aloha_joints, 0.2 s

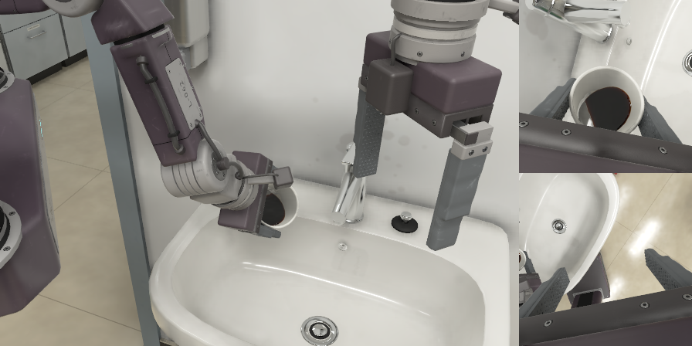R joints 16 32 77 0 71 -16, 473 -308 1139, 0 0 -100, 0 -100 0, 110. L joints -48 66 93 -80 47 75, 488 -2 908, 62 40 -68, -44 -54 -71, 79. Torso joints 759. Camera 197 -613 1422, 33 77 -55, 92 -39 0
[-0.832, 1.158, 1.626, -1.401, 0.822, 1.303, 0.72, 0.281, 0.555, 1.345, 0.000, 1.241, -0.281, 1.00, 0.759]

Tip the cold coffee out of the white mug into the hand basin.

[-0.864, 1.201, 1.583, -1.429, 0.888, 1.197, 0.63, 0.282, 0.555, 1.346, 0.000, 1.241, -0.282, 1.00, 0.759]
